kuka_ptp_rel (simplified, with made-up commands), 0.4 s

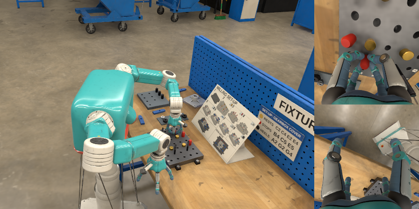R joints 123 101 -124 140 -79 72 133, 289 -357 166, -1 0 -100, -17 98 0, 126, tips 0 -73 123, 72 0 123, 0 72 123, -72 0 123. L joints 66 43 -68 116 -108 93 -8, 379 141 44, 4 4 -100, -4 -100 -4, 14, tips 0 11 122, 16 0 121, 0 -16 121, -12 0 122. Torso joints 450. Base. Camera 287 -1224 1079, -1 85 -53, 100 5 6

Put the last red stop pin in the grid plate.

R: PTP_REL {A1 0.03, A2 0.05, A3 0.01, A4 0.06, A5 0.00, A6 0.04, A7 0.03}
L: PTP_REL {A1 0.09, A2 0.01, A3 0.06, A4 0.10, A5 0.11, A6 0.09, A7 0.10}
L: GRIP(24.9)
L: SET_thumb({thumb_x 0.0, thumb_y 16.5, thumb_z 5.4})
L: SET_index({index_x 19.4, index_y -2.0, index_z 7.2})
L: SET_middle({middle_x 0.0, middle_y -20.0, middle_z 8.1})
L: SET_ring({ring_x -18.3, ring_y -2.0, ring_z 5.9})
